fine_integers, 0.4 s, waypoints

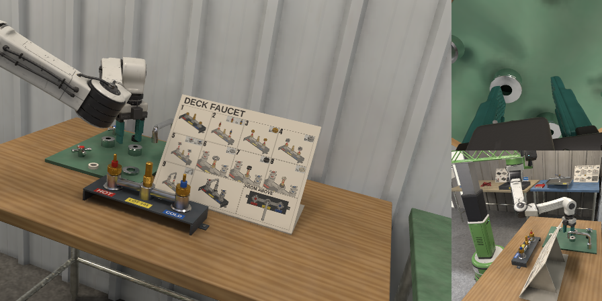R 733 -313 76, -1 1 -100, -70 72 1, 57. Base. Camera -639 -658 606, 94 2 -35, 7 -99 14
73302,-31331,7618,11822,-29040,-129,5700,0,0,0

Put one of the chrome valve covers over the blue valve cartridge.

76026,-32937,7218,11893,-29083,3,5700,28,16,-2
